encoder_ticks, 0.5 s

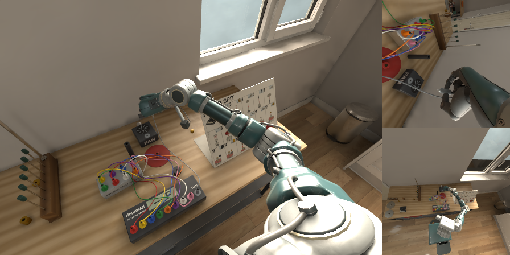R joints 39 42 -36 93 67 -50 -73, 656 -160 239, 68 -8 -73, 11 99 0, 1, tips 16 34 107, 20 56 108, 7 45 63, -10 43 56, -22 42 51. Torso joints 782. Base. Camera 121 -44 740, 56 -33 -76, -51 -86 0
2494,2528,1635,3106,2814,1477,1215,1,16,34,107,20,56,108,7,45,63,-10,43,56,-22,42,51,782,0,0,2048

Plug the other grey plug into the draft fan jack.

2489,2442,1617,2933,2918,1572,934,0,19,42,103,20,48,105,7,44,63,-10,43,55,-22,42,51,782,0,0,2048
